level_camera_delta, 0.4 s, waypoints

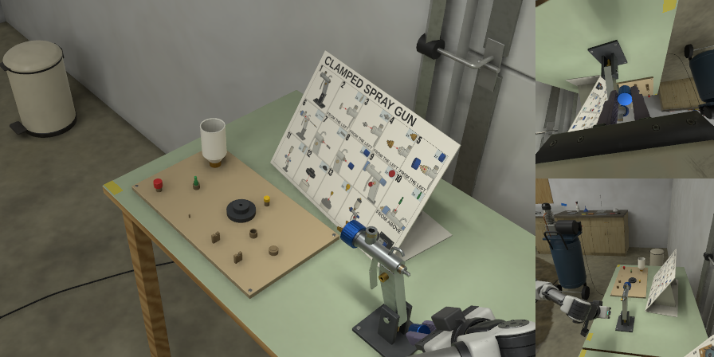R 236 868 640, -33 70 64, -83 10 -54, 23. Base. Camera 1030, 0 65 76, 100 1 0

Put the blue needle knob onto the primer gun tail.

R522487541575456499491 B500500500
